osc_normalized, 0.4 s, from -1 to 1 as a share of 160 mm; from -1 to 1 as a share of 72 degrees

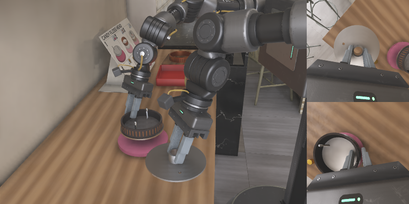R 669 75 87, 31 21 -93, 57 -82 0, 23. L 557 399 148, 34 9 -94, 27 -96 0, 31. Base. Camera 629 941 562, -4 -89 -45, -100 7 -5

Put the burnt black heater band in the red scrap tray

[0.001, 0.002, 0.001, 0.000, 0.000, 0.000, 1.00, 0.000, 0.000, 0.000, 0.000, 0.000, 0.000, 1.00, 0.000, 0.000, 0.000]
